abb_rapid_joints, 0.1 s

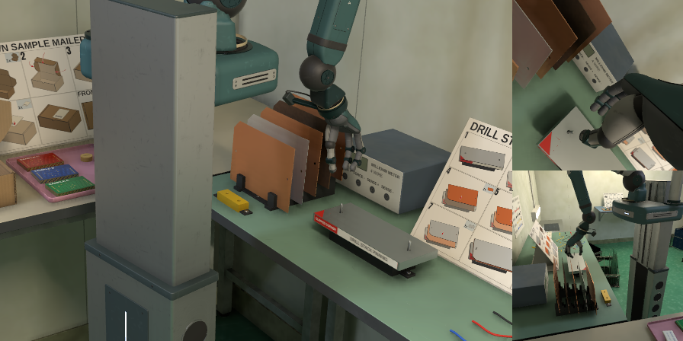R joints 16 54 141 -46 -16, 373 -82 159, -14 -14 -98, 99 -4 -13, 37, tips 15 19 124, 21 69 125, 4 73 125. Torso joints 930. Base. Camera -1028 -1142 849, 67 63 -38, 70 -72 5
MoveAbsJ [15.6,54.1,141.4,-45.7,-16.3], vmax, fine, tool0;
g_MoveTo 36.8;
Set_thumb [15.0,19.0,124.5];
Set_index [21.2,68.6,125.4];
Set_middle [4.0,73.0,125.2];
Set_torso [930.3];
Set_base [0.0,0.0,0.0];

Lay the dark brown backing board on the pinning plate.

MoveAbsJ [13.0,49.7,140.0,-35.5,-22.5], vmax, fine, tool0;
g_MoveTo 21.4;
Set_thumb [15.0,29.0,124.5];
Set_index [21.2,64.2,125.3];
Set_middle [4.0,65.0,125.2];
